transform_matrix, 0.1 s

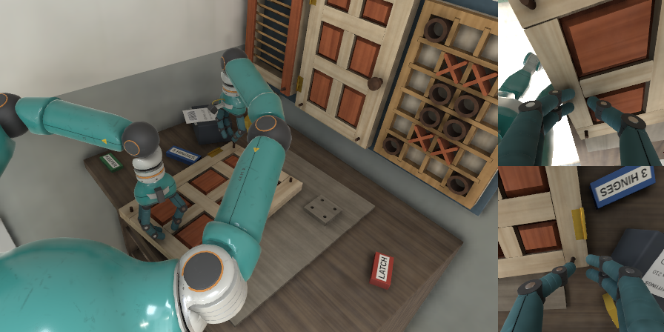R 673 -229 75, 0 1 -100, 70 71 1, 14, tips 0 -16 146, 12 15 147, -12 15 147. L 314 -104 56, -13 -16 -98, 53 -85 7, 18, tips 0 18 146, 12 -17 146, -12 -17 147. Base. Camera -253 -273 742, 76 -1 -65, 3 -100 6
right matrix: -0.710 0.704 0.000 0.673 0.704 0.710 0.010 -0.229 0.007 0.007 -1.000 0.075; gripper: 0.014; thumb: 0.000 -0.016 0.146; index: 0.012 0.015 0.147; middle: -0.012 0.015 0.147
left matrix: 0.840 0.527 -0.131 0.314 0.505 -0.847 -0.165 -0.104 -0.197 0.072 -0.978 0.056; gripper: 0.018; thumb: 0.000 0.018 0.146; index: 0.012 -0.017 0.146; middle: -0.012 -0.017 0.147
base: 0.000 0.000 0.000

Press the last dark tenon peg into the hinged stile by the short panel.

right matrix: -0.704 0.710 -0.004 0.673 0.710 0.704 -0.002 -0.229 0.001 -0.005 -1.000 0.067; gripper: 0.015; thumb: 0.000 -0.017 0.146; index: 0.012 0.016 0.147
left matrix: 0.840 0.526 -0.133 0.314 0.505 -0.847 -0.165 -0.104 -0.199 0.071 -0.977 0.052; gripper: 0.020; thumb: 0.000 0.018 0.145; index: 0.012 -0.022 0.148
